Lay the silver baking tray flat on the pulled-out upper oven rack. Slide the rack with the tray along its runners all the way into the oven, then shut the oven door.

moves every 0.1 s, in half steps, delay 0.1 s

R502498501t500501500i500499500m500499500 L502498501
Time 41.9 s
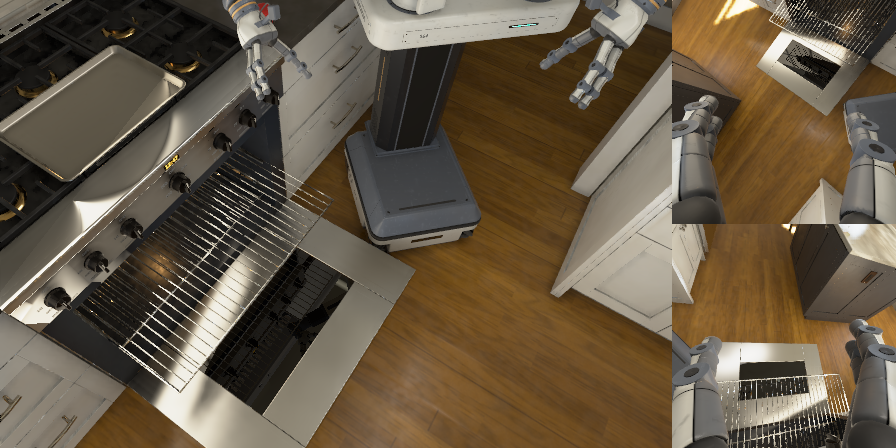C559 R478673443553557437444467424126t500425646i512574647m488574647e468640494 L607641416449582473496529595126t500575645i512426647m488426647e639602455

R487494500504506500500t500509500i500491500m500491500
R462486500512518497500t500512500i500488500m500488500
R436480499521530497500t500511500i500489500m500489500 L501498503
R418476497527538495500t500508499i500490499m500490499
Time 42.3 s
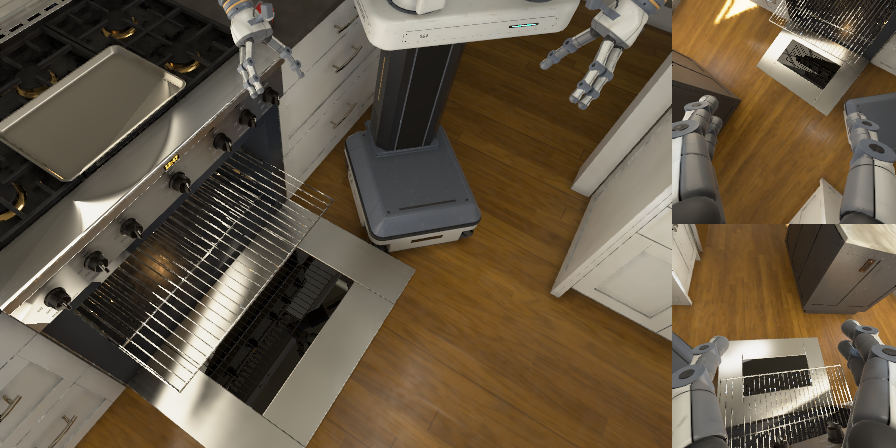C559 R472672443548560436437473427112t500435646i512564647m488564647e467638494 L607641416449582473496529596126t500575645i512426647m488426647e639602455

R409476498528544495500t500507500i500489500m500489500
R402476499529550498500t500506500i500489500m500489500
R402476499528554497500t500506500i500488500m500488500
R402478497525554498500t500507500i500489500m500489500
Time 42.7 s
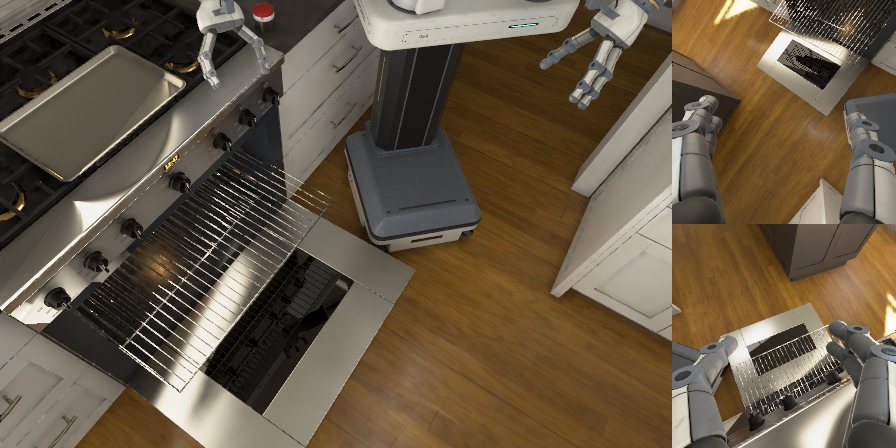C559 R452668442529573437416488448092t500443646i512551647m488551647e458629492 L607641416449582473496529596126t500575645i512426647m488426647e639602455

R402480497523556502500t500508500i500489500m500489500
R402482497521558503500t500508500i500488500m500488500
R403484495515558505500t500509500i500495500m500495500
R403486495513558506500t500509500i500495500m500495500
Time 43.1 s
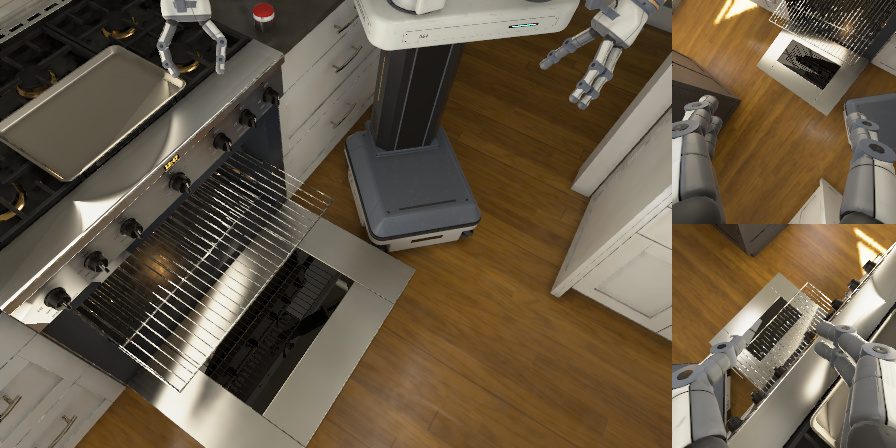C559 R430665441504582443401494485070t500452646i512538647m488538647e451620488 L607641416449582473496529596126t500575645i512426647m488426647e639602455

R401488496512558508500t500509500i500497500m500497500
R401490496508556506500t500509500
R405494496506554507500t500506499i500493499m500493499
R409496496503552508500t500503500i500499500m500499500
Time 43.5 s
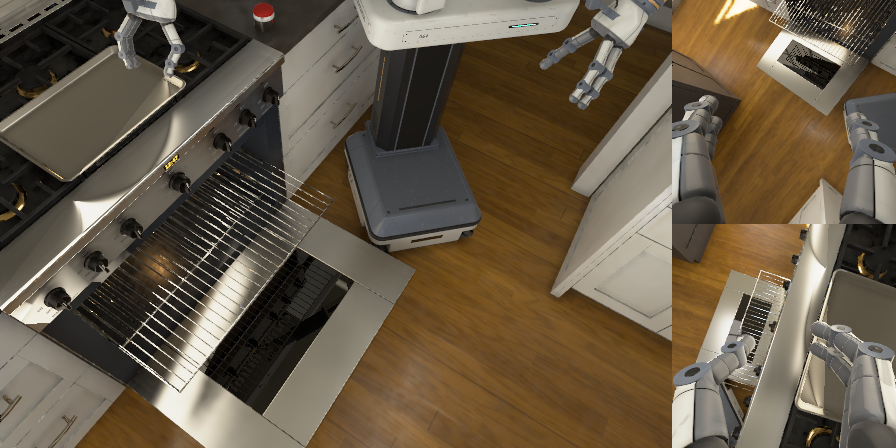C559 R408663440480586453404491525056t500462646i512535647m488535647e443616481 L607641416449582473496529596126t500575645i512426647m488426647e639602455

R420496496500544509500t500508499i500494499m500494499
R435496497499536506500t500501500i500502500m500502500
R461498500498522504500
R485498500499510502500
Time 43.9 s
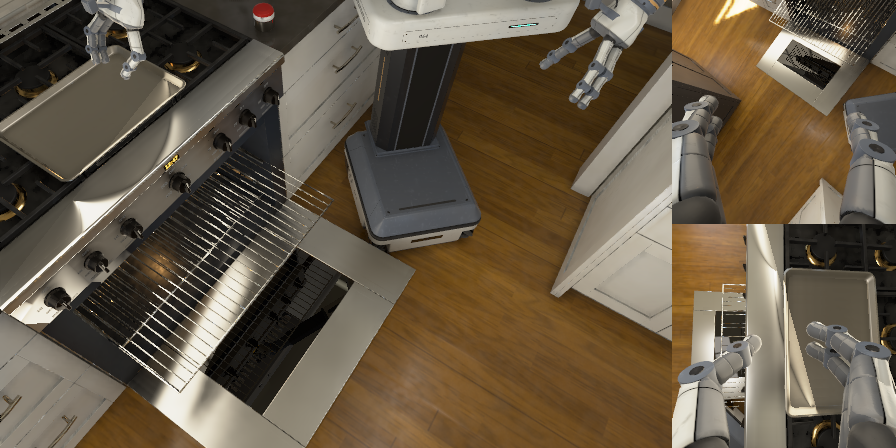C559 R391663439464585462416487552047t500467645i512532646m488532646e436615475 L607641416449582473496529596126t500575645i512426647m488426647e639602455

hold
hold
hold
hold
hold
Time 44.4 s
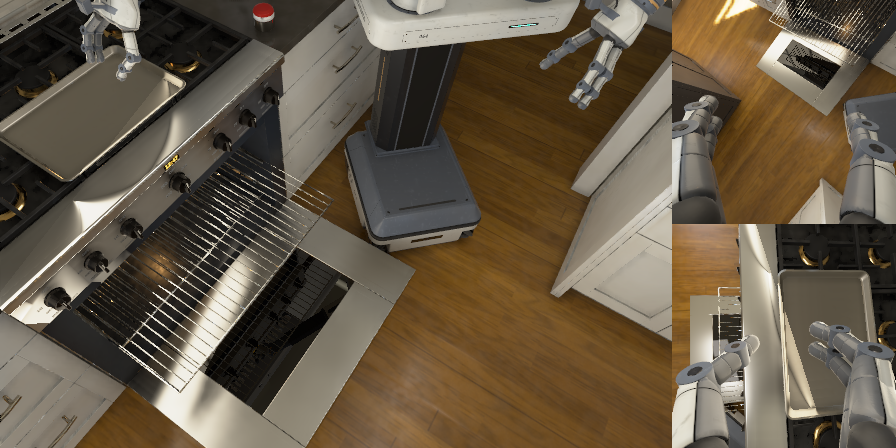C559 R390663439462585463417486554051t500465645i512534646m488534646e435616474 L607641416449582473496529596126t500575645i512426647m488426647e639602455

R503494503
hold
R504494502
R504496502
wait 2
R502506501e501510498 L502506501e503508499
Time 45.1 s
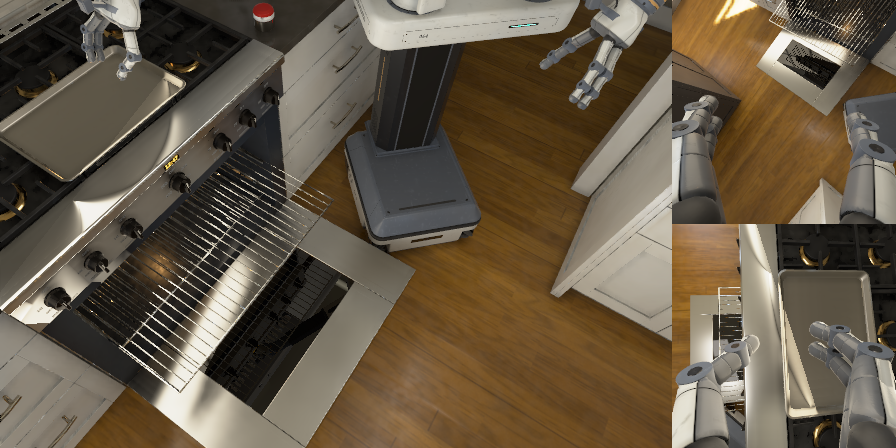C559 R391663439462585463417486554051t500465645i512534646m488534646e436615474 L607641416449582473496529596126t500575645i512426647m488426647e639602455

R502520501e501524498 L502520501e503522499
R502534501e502538501 L502536501e500538500
R501544503e502548501 L503546503e499548502
R501554503e502556501 L503556503e501556503
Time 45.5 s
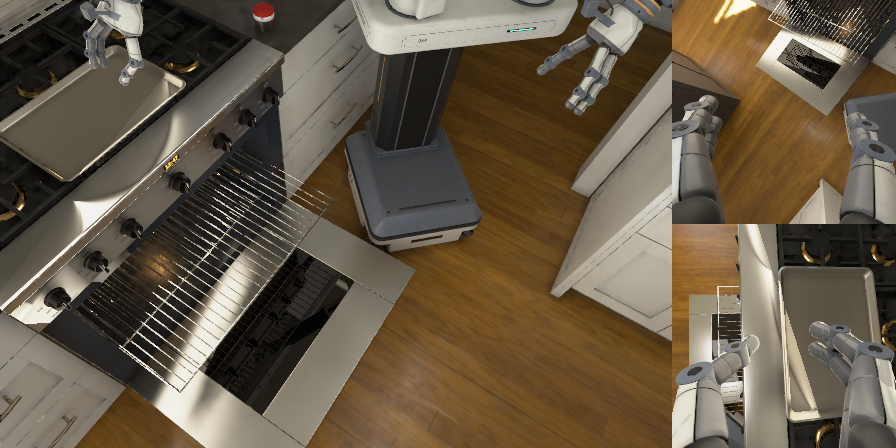C559 R391667439462585463417486554051t500465645i512534646m488534646e436620474 L607646415449582473496529596126t500575645i512426647m488426647e639607455

R502554501e502556501 L502556501e500556500
R502548501e503550499 L502548501e500550500
R504542502e503546499 L501542503e500544500
R503534503e502538501 L503536503e499538502
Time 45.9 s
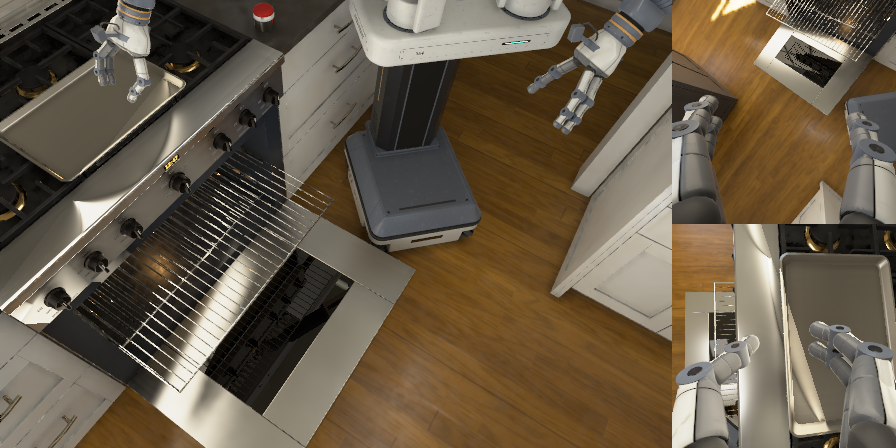C559 R391679439462585463417486554051t500465645i512534646m488534646e436632474 L607658416449582473496529596126t500575645i512426647m488426647e639618455

R501532503e502536501 L502534501e500538500
R502538501e500542500 L502538501e500542500
R502536501e501542498 L502538501e500540500
R502526501e501532498 L501528503e500532500
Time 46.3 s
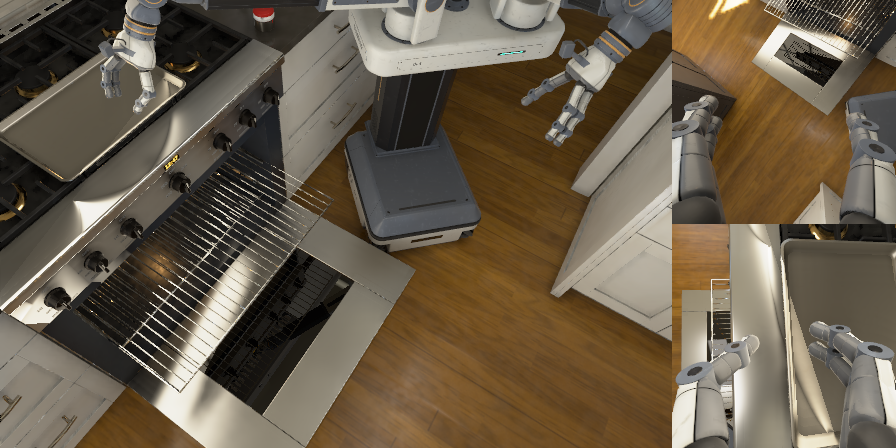C559 R391688439462585463417486554051t500465645i512534646m488534646e436640474 L607666416449582473496529596126t500575645i512426647m488426647e639627455

L503512503
hold
L502498501
hold
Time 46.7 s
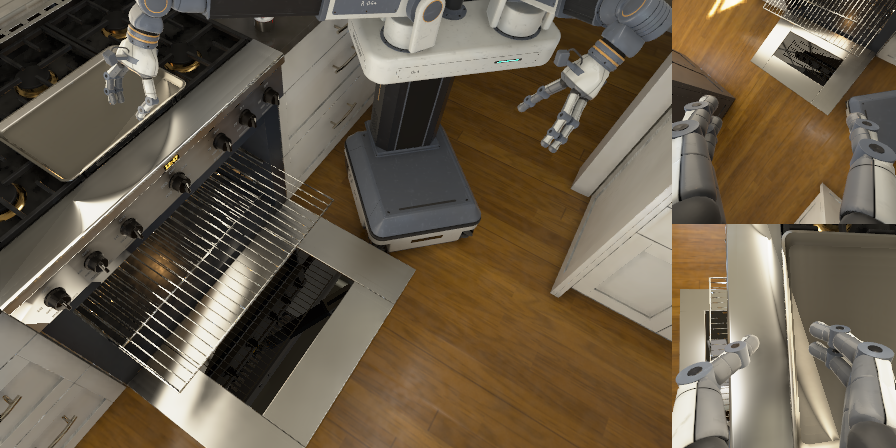C559 R391691439462585463417486554051t500465645i512534646m488534646e436644474 L607670416449582473496529595126t500575645i512426647m488426647e639631455

hold
R491526500502500501500
R481550498
R478560496503500499500
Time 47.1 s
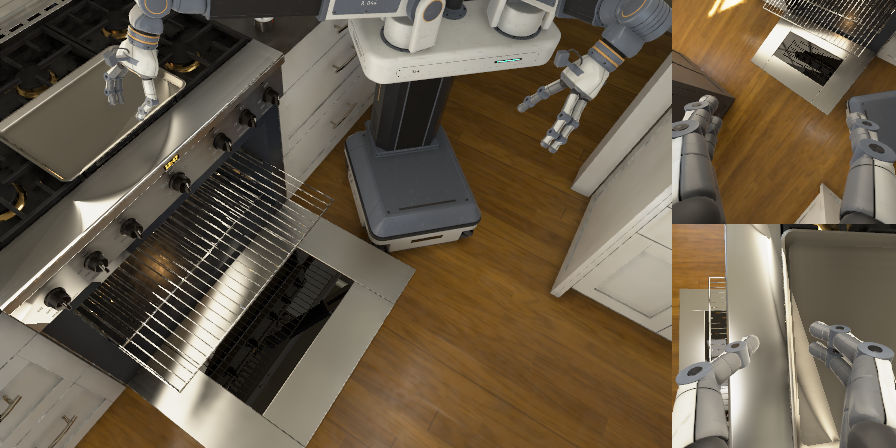C559 R390693439462585464417486554051t500465645i512534646m488534646e435646474 L607670416449582473496529596126t500575645i512426647m488426647e639631455

R482554496
R490544498
R501532498503500499500
R511522494
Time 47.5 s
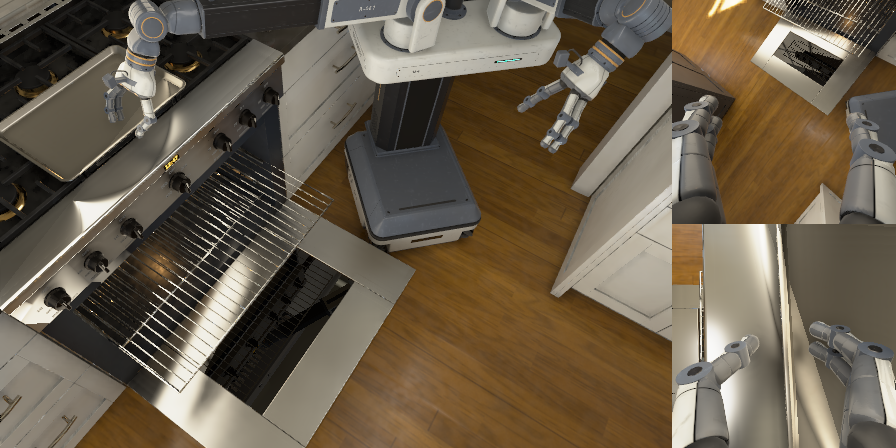C559 R386706438463586465417486553051t500465645i512534646m488534646e431656472 L607670416449582473496529596126t500575645i512426647m488426647e639631455

R524516487
R539508476
R550502468
R556502464
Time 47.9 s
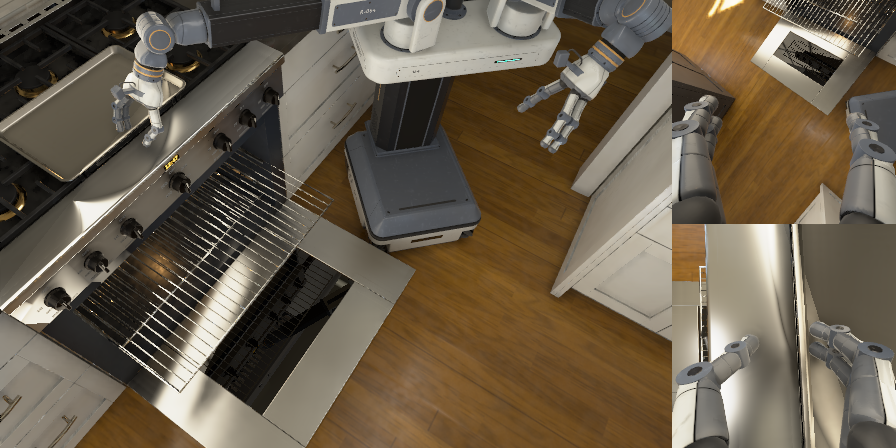C559 R390710435463586466417486553052t500465645i512534646m488536647e435659469 L607670416449582473496529596126t500575645i512426647m488426647e639631455

R560504461500500500500m500494500
R561508462505500504500m500492499
R562512460508500510500m500489499
R562518460512500517500m500487499
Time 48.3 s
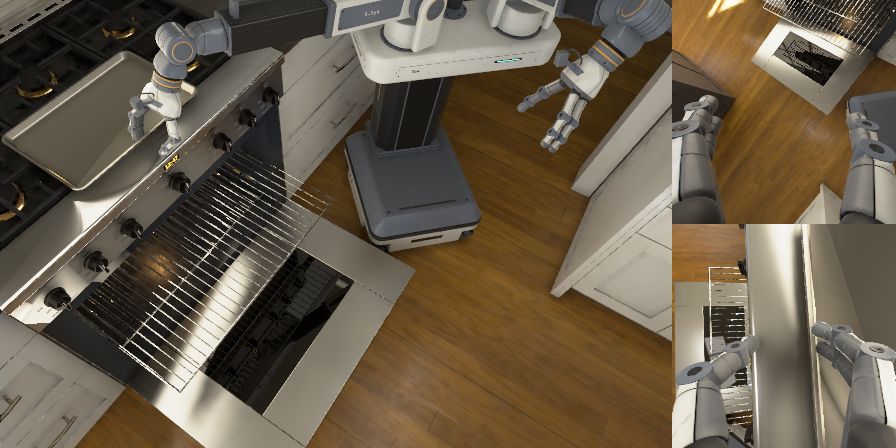C559 R401710428461586467417483553056t500465645i512536646m488542647e446660463 L607670416449582473496529595126t500575645i512426647m488426647e639631455

R559522463515500520500i500498501m500486499
R553522467516502523500m500488499
R550518468515502525500m500490499
R547514469517500525500
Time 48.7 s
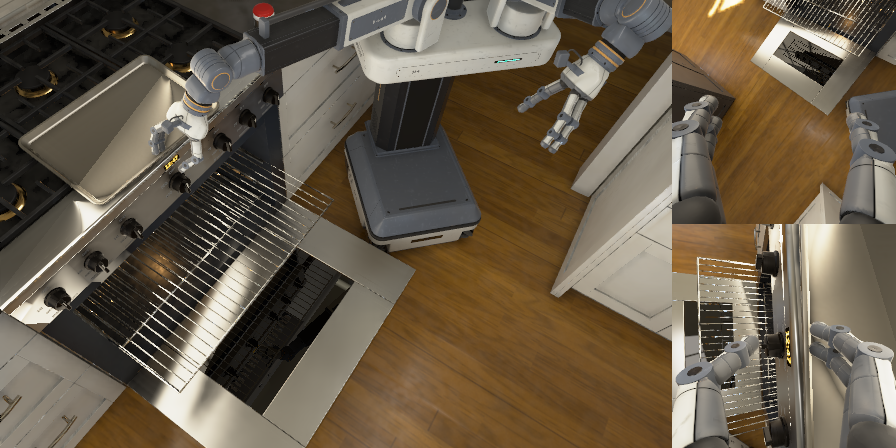C559 R413714420448582476421465551051t500465645i512534647m488533647e463666453 L607670416449582473496529596126t500575645i512426647m488426647e639631455

R546514471517500525500
R546514473517500525500
R544514472515500525500m500495499
R540510475514500522500m500496499
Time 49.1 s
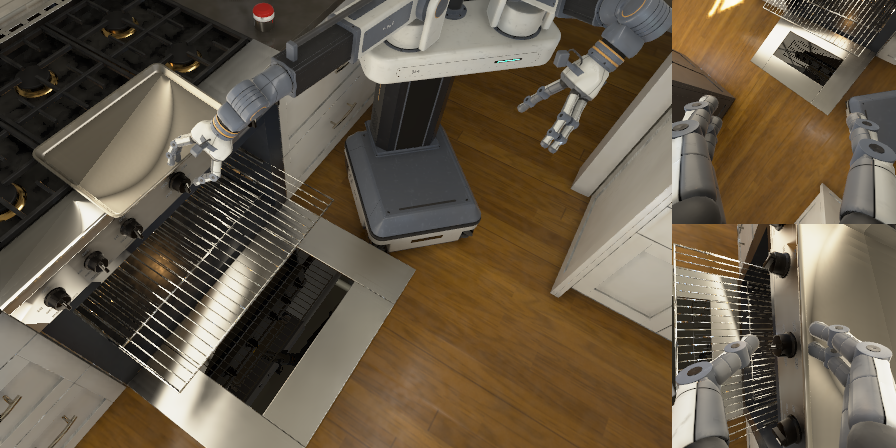C559 R422718415434573485430445545050t500465645i512533647m488531646e478673444 L607670416449582473496529596126t500575645i512426647m488426647e639631455

R533508480511500518500
R518504489507500510500i500501500m500498500
R506500496503500503500
Rm500500501
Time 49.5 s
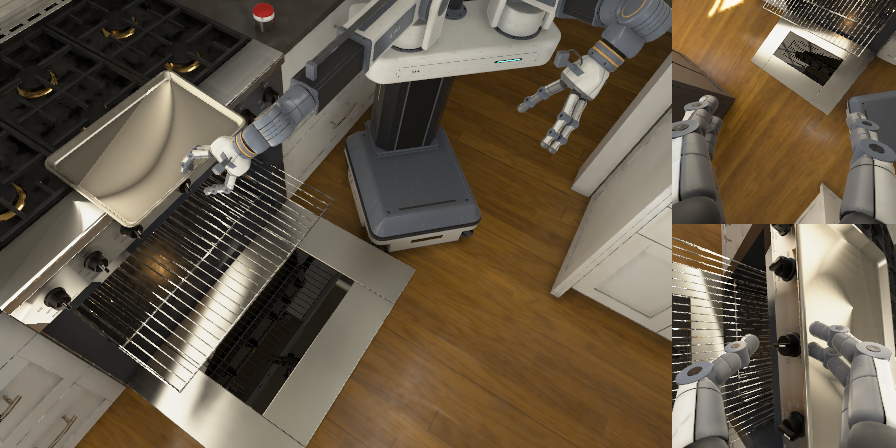C559 R428720410425565491437433540050t500465645i512533647m488530646e488679438 L607670416449582473496529596126t500575645i512426647m488426647e639631455

Rm500501500
Rm500501500
Rm500503500
hold
R498498504m500503500
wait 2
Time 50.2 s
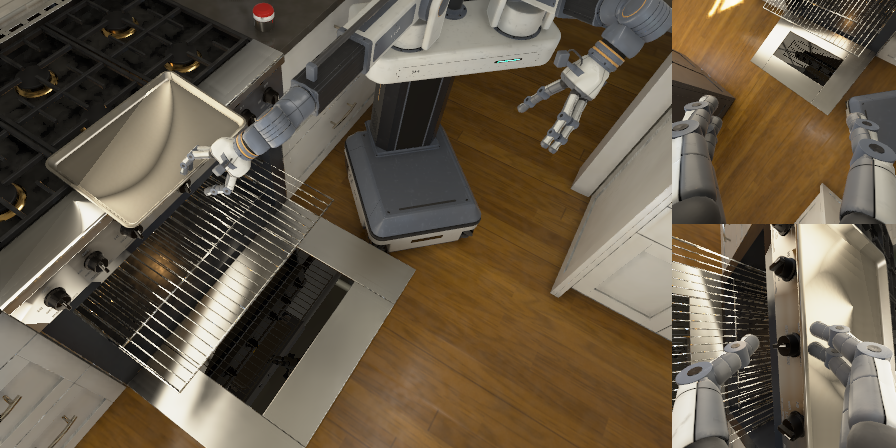C559 R428720410424565491438433540051t500465645i512534647m488533646e488679438 L607670416449582473496529596126t500575645i512426647m488426647e639631455

hold
R499496506510504511500t500505500i500494499m500495500
R494494513520506523500
R493494515524506529500t500505500
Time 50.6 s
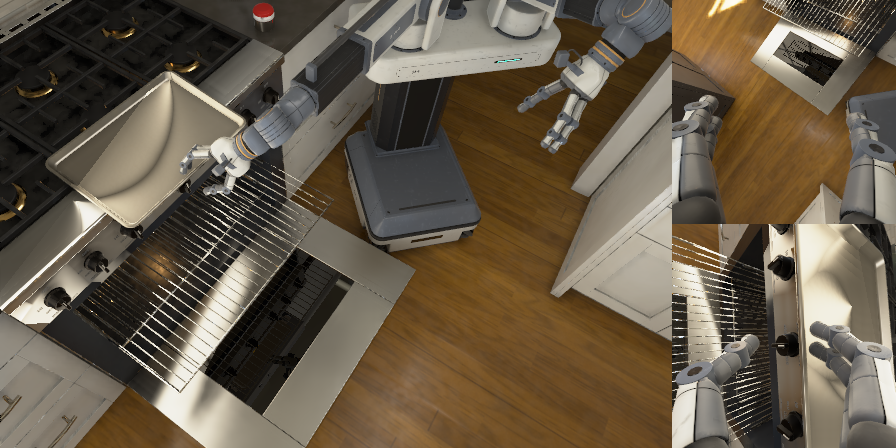C559 R428720411423563493440430539051t500466645i512533647m488534646e489680437 L607670416449582473496529596126t500575645i512426647m488426647e639631455

R493494515523508531500t500505500i500495500m500495500
R493496515523508531500t500505500m500495500
R492496516523508531500t500505500i500496500m500495500
R491496520523508531500t500505500i500496500m500495500
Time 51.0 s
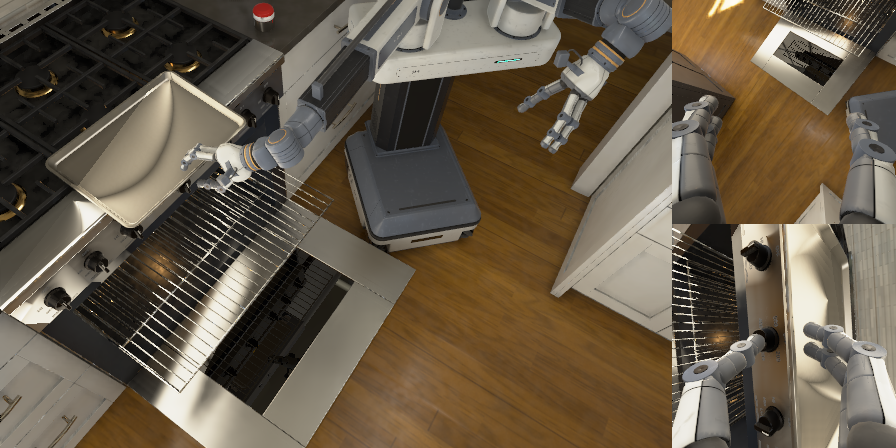C559 R426719414411545507458413528038t500472645i512527646m488527646e492688432 L607670416449582473496529596126t500575645i512426647m488426647e639631455

R490498522523510531500t500505500i500496500m500495500
R489498524521510532500t500505500i500496500m500495500
R491500524521510532500t500505500i500496500m500495500
R489500528521510532500t500505500i500496500m500495500
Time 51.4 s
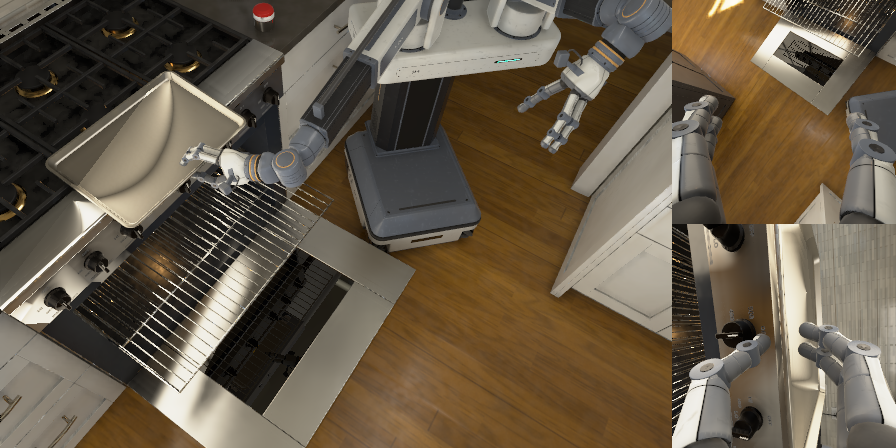C559 R423718418404522518481403514027t500478645i512522646m488522646e494700429 L607670416449582473496529596126t500575645i512426647m488426647e639631455

R487500527518510533500t500505500i500496500m500495500
R487500527519510531500t500505500i500496500m500495500
R489500524516508527500t500505500i500496500m500495500
R493500515511506520500t500505500i500496500m500495500
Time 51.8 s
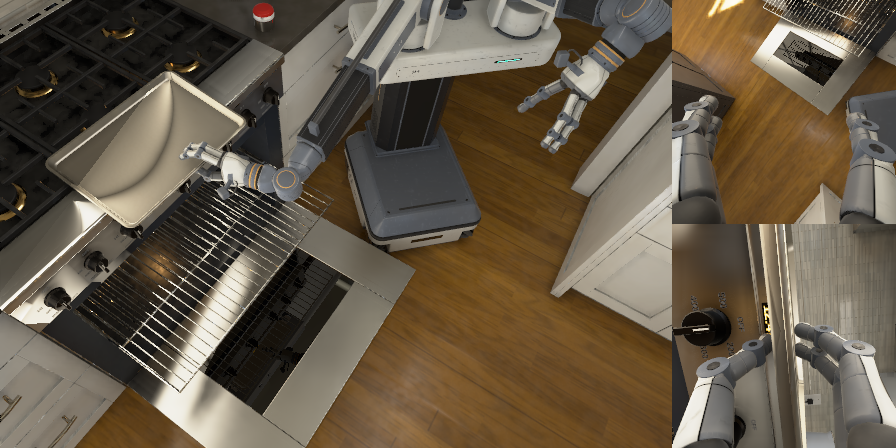C559 R420718424404496527504400501016t500484645i512518646m488516647e491713429 L607670416449582473496529596126t500575645i512426647m488426647e639631455

R499498506504502511500t500505500i500496500m500495500
R501498503502500505500t500505500i500496500m500495500
R501496503502500505500t500499500i500496500m500495500
R501496503502500505500t500499499i500496500m500495500
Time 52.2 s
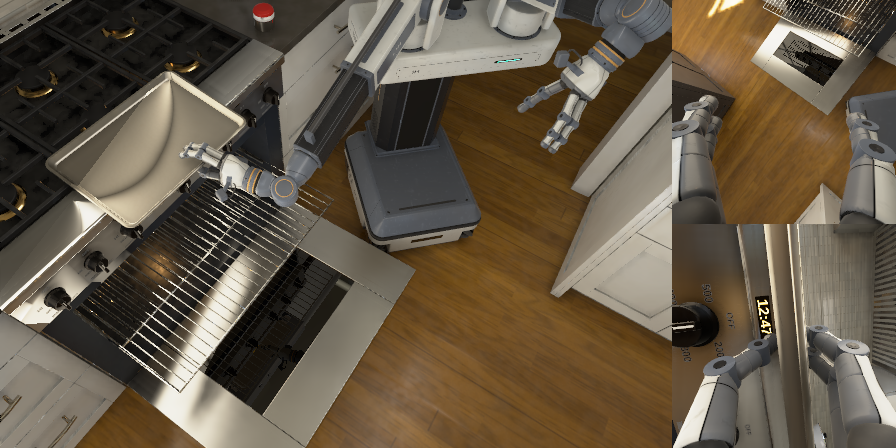C559 R420719426405485528514401496007t500489646i512514646m488511647e490719430 L607670416449582473496529596126t500575645i512426647m488426647e639631455

R501496503500500504500i500496500m500495500
R501496503500500504500t500501500i500496500
R502498501502500505500t500501500i500496500m500499500
R500498500502500505500t500501500i500496500
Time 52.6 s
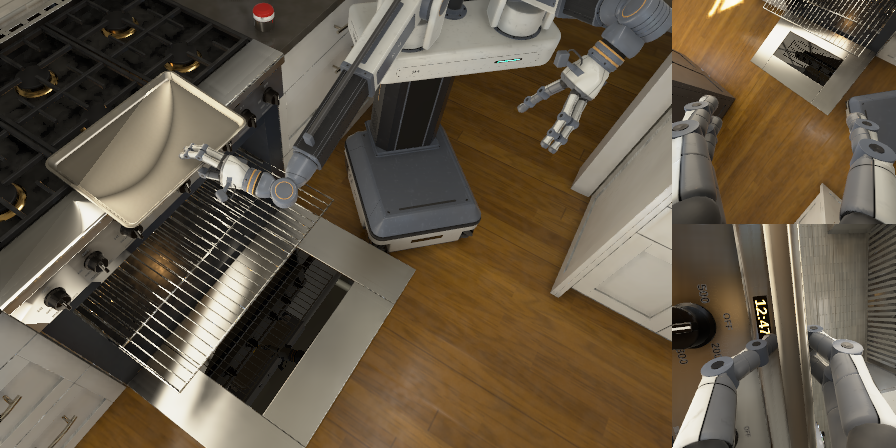C559 R420718426406482528517402495004t500487645i512509646m488506647e489720430 L607670416449582473496529596126t500575645i512426647m488426647e639631455

R502498501502500505500t500502499i500500499m500498499
R504498500505500504500t500511495i500494497m500490496
R511496496506500505500t500521489i500487493m500482491
R514496493506500505500t500526485i500482490m500477487
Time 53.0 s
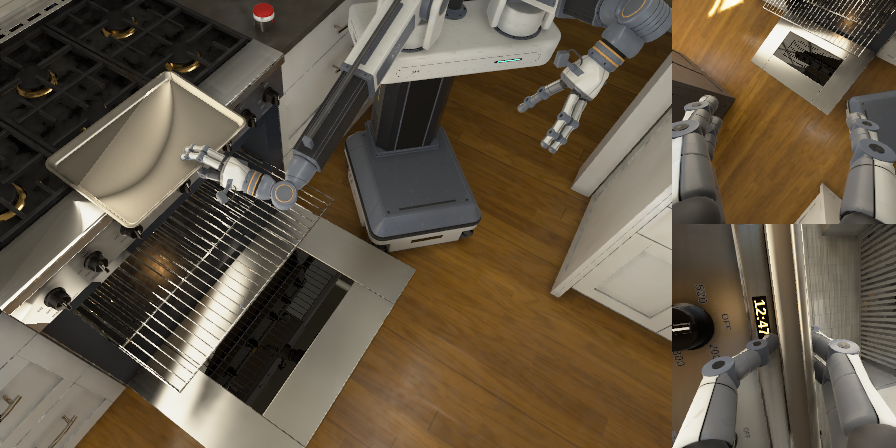C559 R420719426406478527521403492001t500488645i512506646m488506647e489723430 L607670416449582473496529596126t500575645i512426647m488426647e639631455

R514494493506500505500i500483491m500479488
Ri500484492
R504494500
hold
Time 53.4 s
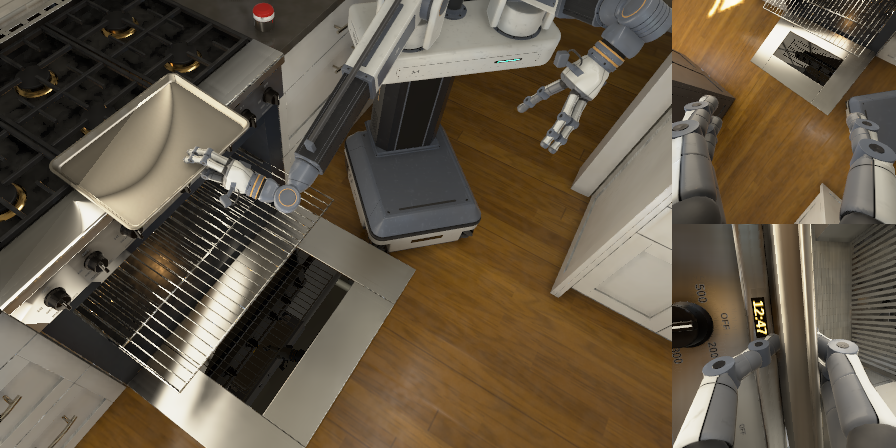C559 R422718424407474526524404488000t500490644i512505645m488504646e490724429 L607670416449582473496529596126t500575645i512426647m488426647e639631455

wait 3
R502494501
hold
hold
R503494503
hold
R506494501
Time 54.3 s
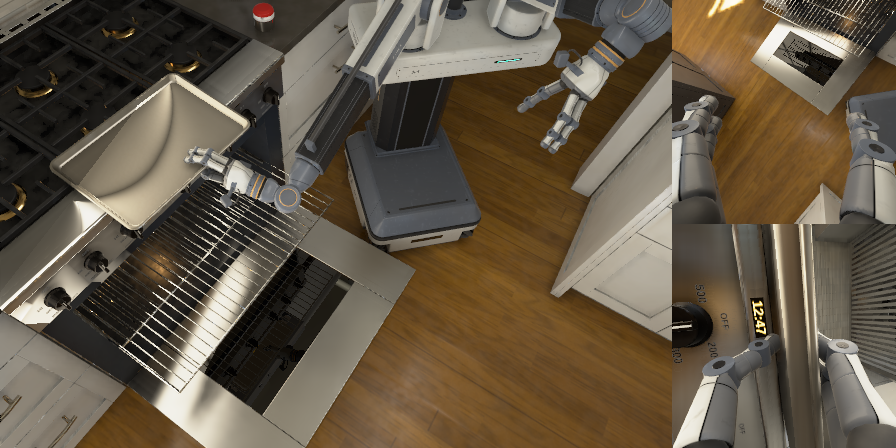C559 R422718424407474526524404488000t500490644i512505645m488504646e491724429 L607670416449582473496529596126t500575645i512426647m488426647e639631455

R524496496
R547496489
R569496483
R582494480
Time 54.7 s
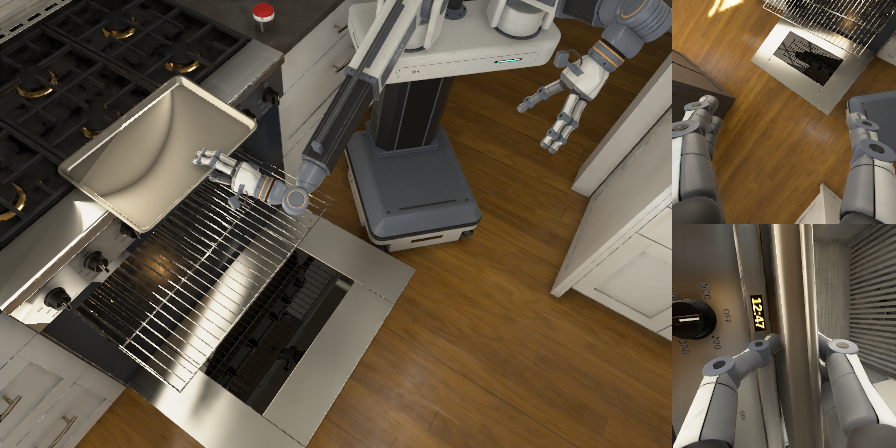C559 R429718422407474526524404488000t500490644i512505645m488504646e495724428 L607670416449582473496529596126t500575645i512426647m488426647e639631455

R589494479
R589494479
R587494478
R587494478t500524487i500483491
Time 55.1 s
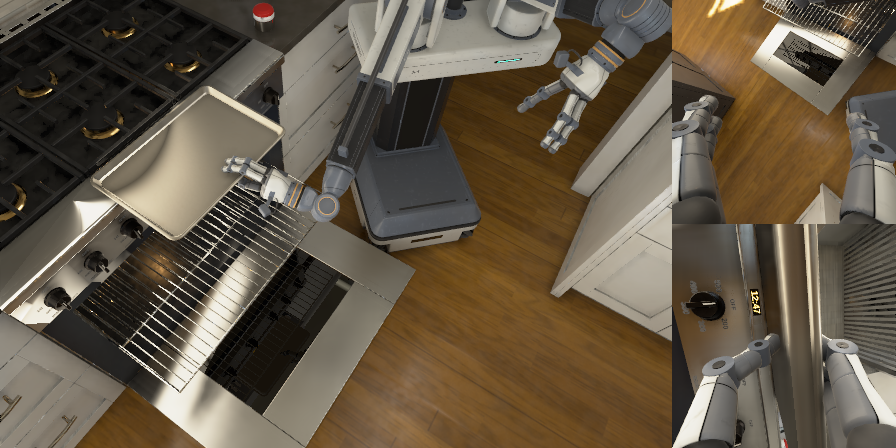C559 R447718418407475526523403488000t500489644i512505645m488504646e510724425 L607670415449582473496529596126t500575645i512426647m488426647e639631455

R587494478
R587494478
R587494478
R584494479
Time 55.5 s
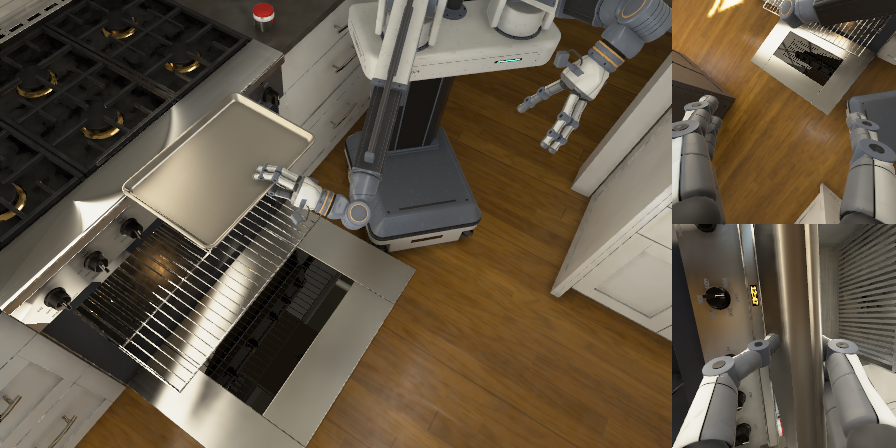C559 R466718413407475526523403489000t500489644i512505645m488504646e526724421 L607670415449582473496529596126t500575645i512426647m488426647e639631455

R574494483
R558494485
R532494493i500482490m500482491
R511494501
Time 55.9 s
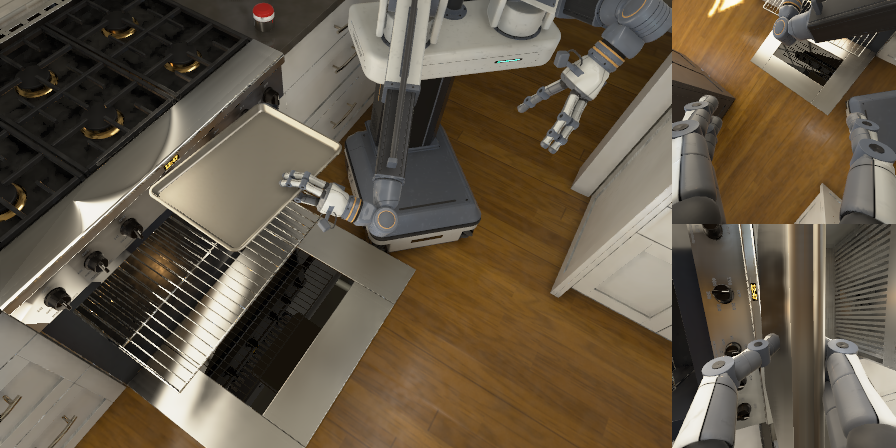C559 R480718409407475526523403489000t500489644i512505645m488503646e539723417 L607670415449582473496529596126t500575645i512426647m488426647e639631455

hold
hold
hold
hold
hold
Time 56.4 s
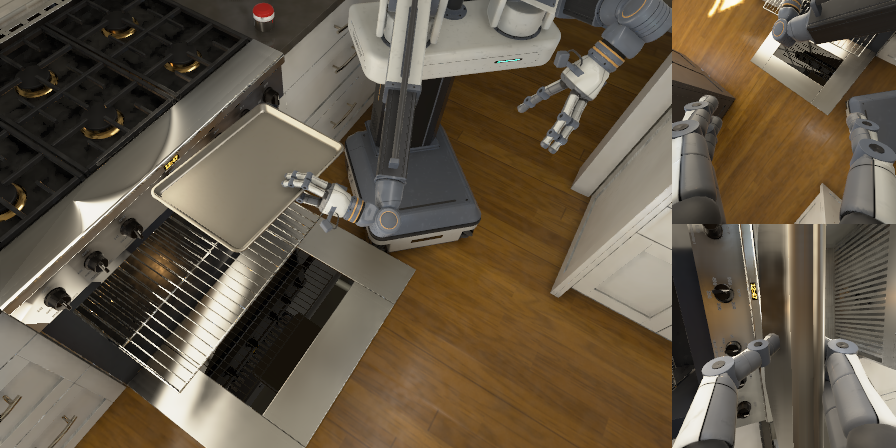C559 R481718409407475526523403489000t500489645i512505645m488503646e540723416 L607670415449582473496529596126t500575645i512426647m488426647e639631455

R499492502
hold
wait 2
R501496503i500481489 L503498503
R501502503e498512499 L503504503e502506501
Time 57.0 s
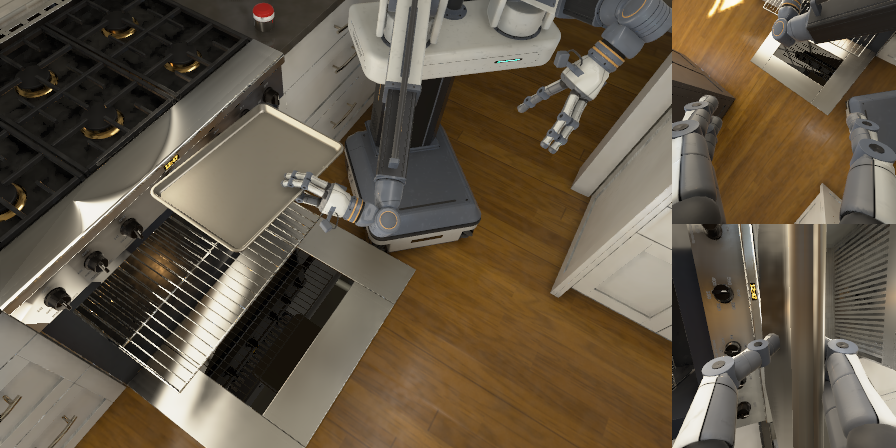C559 R480718409407475526523403489000t500489645i512505645m488503646e540723416 L607670415449582473496529596126t500575645i512426647m488426647e639631455

R501510503e498520499 L501512503e500514500
R501518503e497528501 L501520503e500524500
R501524503e497534501 L501528503e500530500
R501530503e498540499 L501534503e500536500
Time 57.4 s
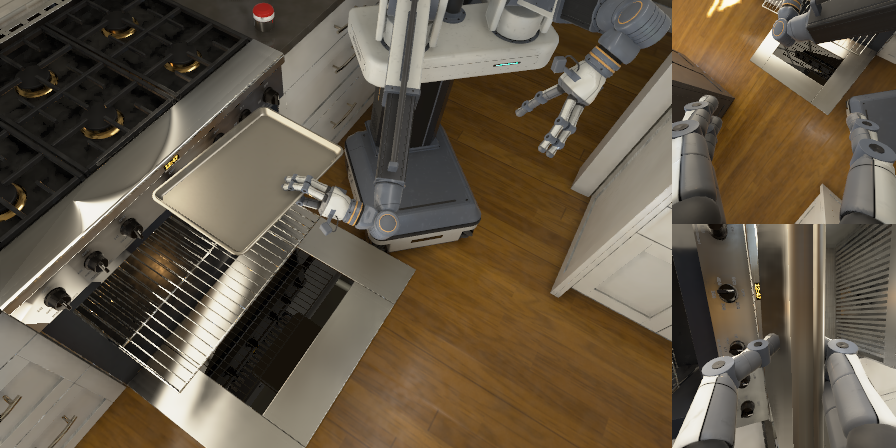C559 R480722409407475526523403489000t500489645i512505645m488503646e540726416 L607674416449582473496529596126t500575645i512426647m488426647e639634455

R501538503e498548499 L501542503e500544500
R501548503e498556499 L501550503e500552500
R501548503e498556499 L501550503e502552501
R501544503e498554499 L503546503e502548501
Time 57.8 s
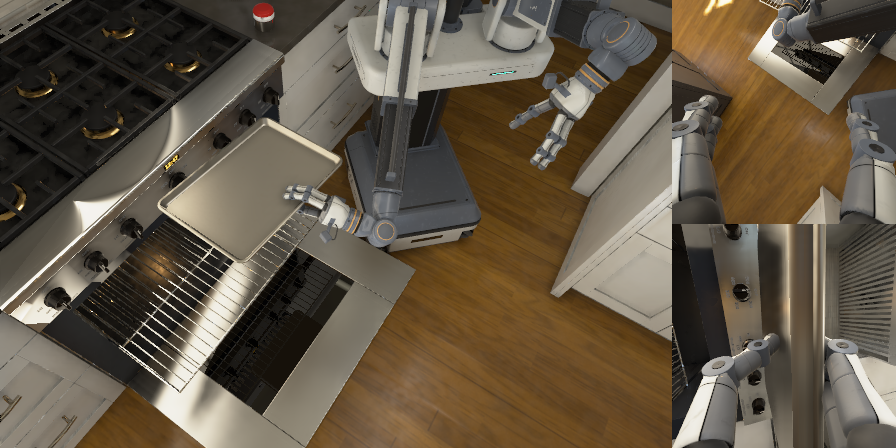C559 R480732409407475526523403489000t500489645i512505645m488503646e540736416 L607685415449582473496529596126t500575645i512426647m488426647e639644455

R499540502e498550499 L503544503e500548500
R499538502e498548499 L501542503e500544500
R501534503e498544499 L501536503e500540500
R501534503e497544501 L501536503e500540500
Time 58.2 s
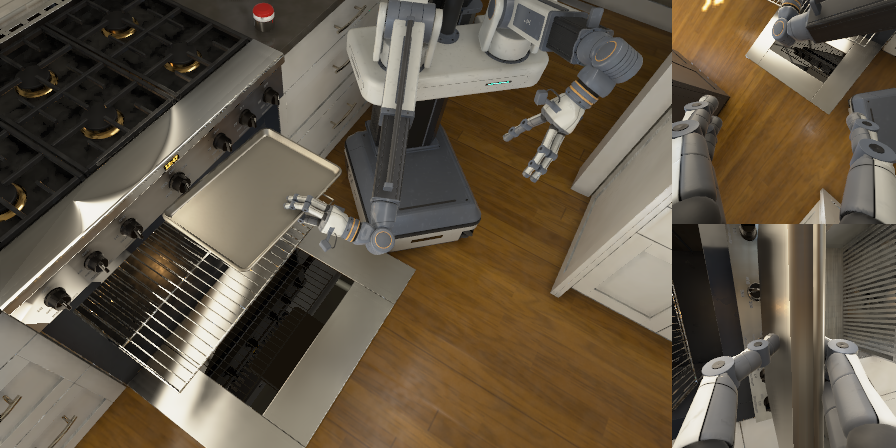C559 R480742409407475526523403489000t500489645i512505645m488503646e540746416 L607694415449582473496529596126t500575645i512426647m488426647e639654455

R501538503e498548499 L501540503e500544500
R499540502e497550501 L501542503e500546500
R501536503e497548501 L501540503e500544500
R501536503e497548501 L501540503e500544500
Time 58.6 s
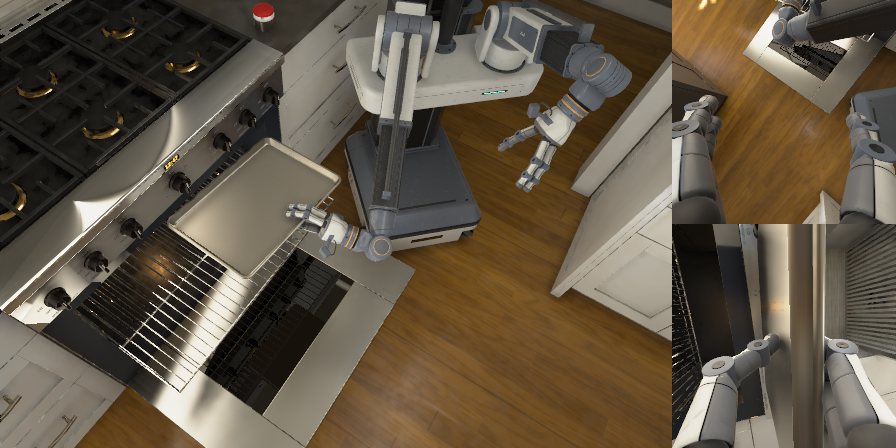C559 R480750409407475526523403489000t500489645i512505645m488503646e540755416 L607702415449582473496529596126t500575645i512426647m488426647e639663455

R501540503e498550499 L501542503e500546500
R499542502e498552499 L501544503e500548500
R499542502e498552499 L501546503e500548500
R501538503t500524487i500480488m500483491e498548499 L501542503e500544500
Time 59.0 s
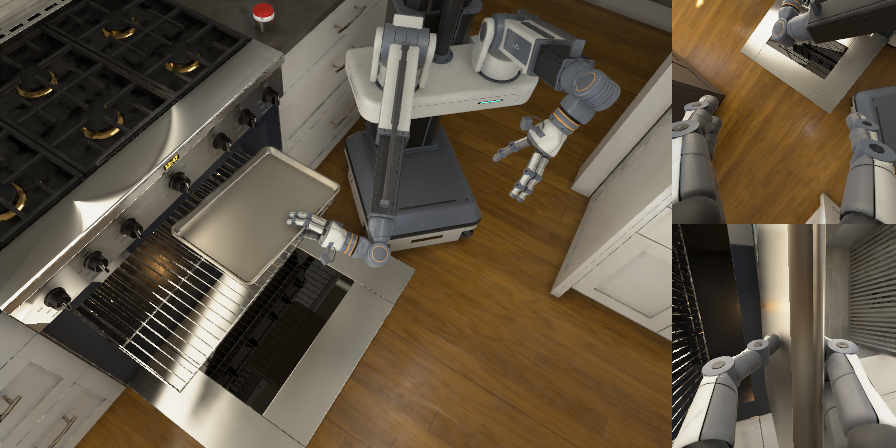C559 R480761409407475526523403489000t500489645i512505645m488503646e540765416 L607713415449582473496529596126t500575645i512426647m488426647e639673455

R501538503e498548499 L501540503e500544500
R501538503e498548499 L503542503e502544501
R501540503e498550499 L503542503e502546501
R501538503e498548499 L501542503e500544500
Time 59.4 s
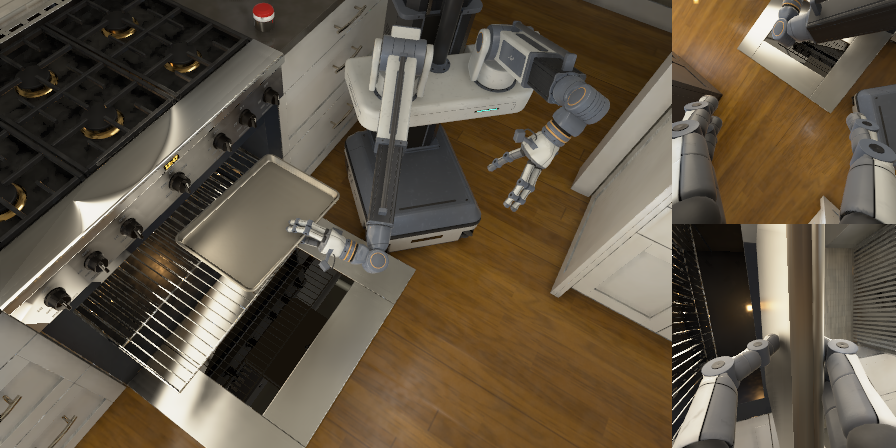C559 R480771409407475526523403489000t500489645i512505645m488503646e540775416 L607723416449582473496529596126t500575645i512426647m488426647e639682455

R499538502e498548499 L501540503e500544500
R500540500e498550499 L501542503e500546500
R500540500e498550499 L501544503e499546502
R501536503e498546499 L501540503e500544500
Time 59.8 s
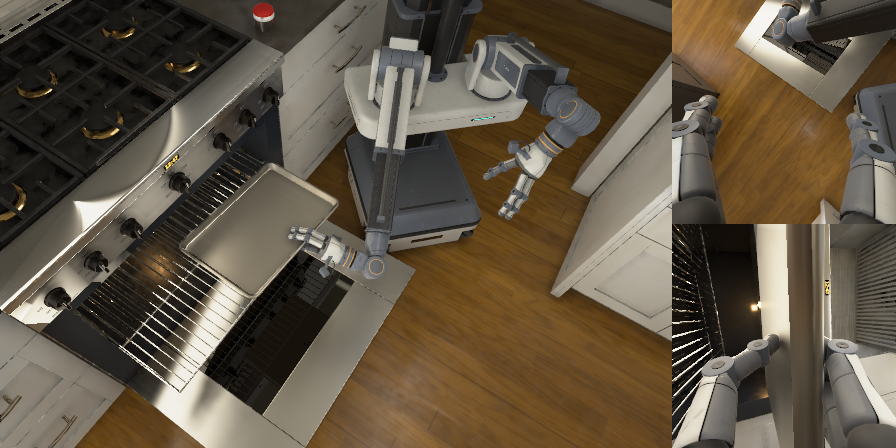C559 R480781409407475526523403489000t500489645i512505645m488503646e540784416 L607733416449582473496529596126t500575645i512426647m488426647e639692455

R501536503e497548501 L501540503e500544500
R501540503e497550501 L501542503e500546500
R501542503e498550499 L501544503e500546500
R499536502e498544499 L501538503e500542500
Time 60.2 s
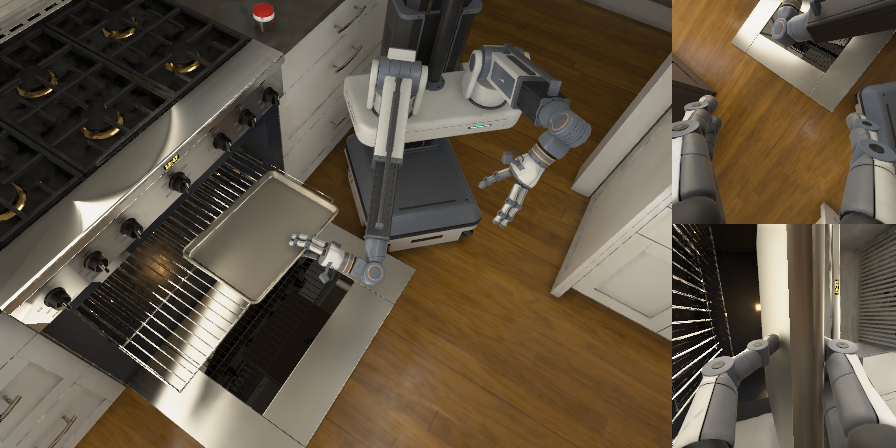C559 R480790409407475526523403489000t500489645i512505645m488503646e540794416 L607742416449582473496529596126t500575645i512426647m488426647e639702455

R499530502e498540499 L501532503e500536500
R499526502e497538501 L502528501e501534498
R501520503e499532502 L502524501e501528498
R501512503e498522499 L501516503e500520500
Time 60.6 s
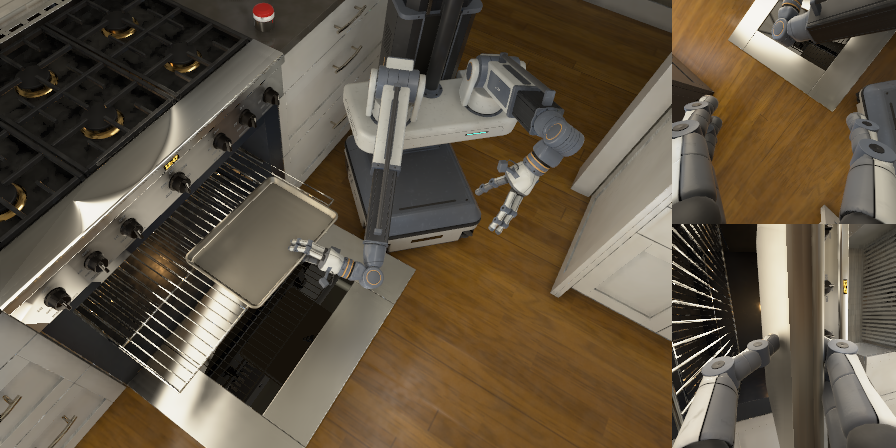C559 R480798409407475526523403489000t500489645i512505645m488503646e540802416 L607750416449582473496529596126t500575645i512426647m488426647e639710455

L501506503
R500498500
hold
hold
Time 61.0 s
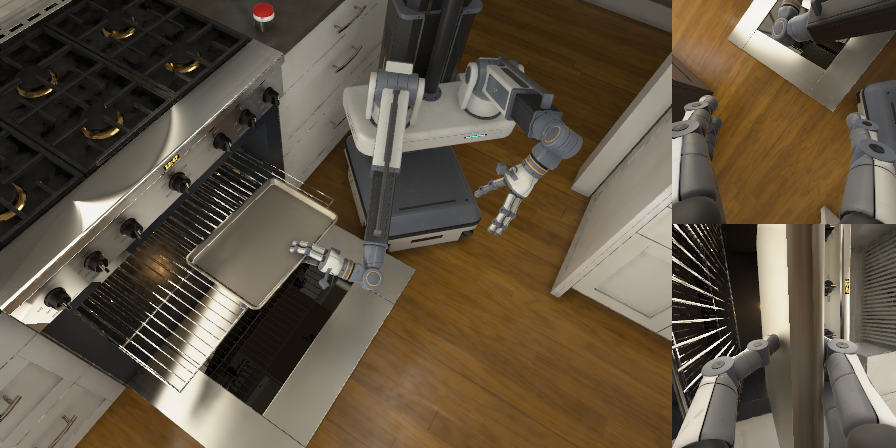C559 R480799409407475526523403489000t500488645i512505645m488503646e540804416 L607751416449582473496529596126t500575645i512426647m488426647e639712455

R501496503
hold
R500510504
R497536505504498502500
R494560508506496501500 L499498502
